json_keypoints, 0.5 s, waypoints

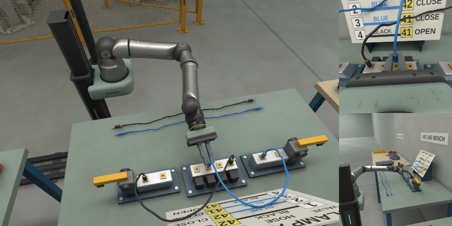R 386 -657 113, 8 -95 -31, -100 -8 0, 14. Base. Camera 201 -990 821, 9 64 -76, 98 -18 -3
{"arm": {"points": [377.0, -543.4, 150.0, 402.8, -655.7, 112.7, 369.4, -658.5, 112.9]}, "base": [0.0, 0.0, 0.000]}

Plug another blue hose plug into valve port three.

{"arm": {"points": [378.3, -543.4, 129.3, 397.6, -656.3, 92.2, 377.3, -658.0, 92.2]}, "base": [-0.2, 0.0, 0.000]}
